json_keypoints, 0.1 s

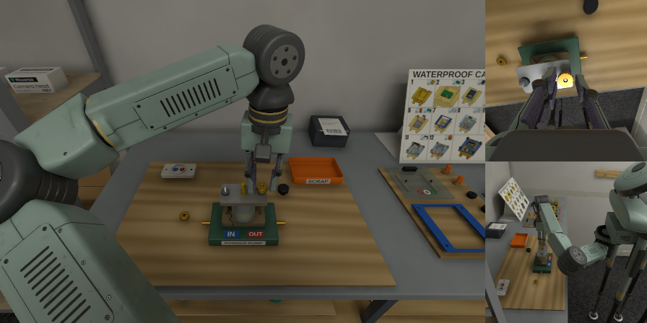R 586 -42 1024, 0 0 -100, -16 -99 0, 30. Base. Head 0 39. Camera 242 0 1356, 78 0 -63, 0 -100 0
{"arm": {"points": [585.8, -41.9, 1144.1, 590.3, -17.4, 1024.0, 582.1, -67.1, 1024.1]}, "base": [0.0, 0.0, 0.000], "head": [-0.001, 0.681]}

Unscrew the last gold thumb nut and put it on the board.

{"arm": {"points": [585.9, -41.8, 1139.1, 594.2, -27.0, 1019.0, 578.1, -57.5, 1019.1]}, "base": [-0.1, 0.1, 0.000]}
